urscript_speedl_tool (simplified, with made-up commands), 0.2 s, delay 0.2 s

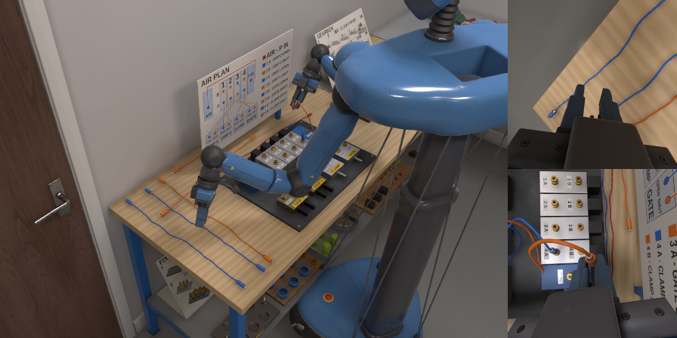R 187 1100 1646, -40 85 -34, -82 -17 54, 11. L -151 1163 1058, -18 91 -36, 11 39 92, 23. Base. Camera 1279, 1 66 75, 100 -2 0

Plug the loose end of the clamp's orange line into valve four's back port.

right: speedl(in_tool([-0.109, -0.018, 0.138, 0.04, 0.15, 0.13]), a=5)
right: rq_move(254)
left: speedl(in_tool([0.000, 0.000, 0.000, 0.00, 0.00, 0.00]), a=5)
left: rq_move(191)
set_base([0.000, 0.000, 0.00])
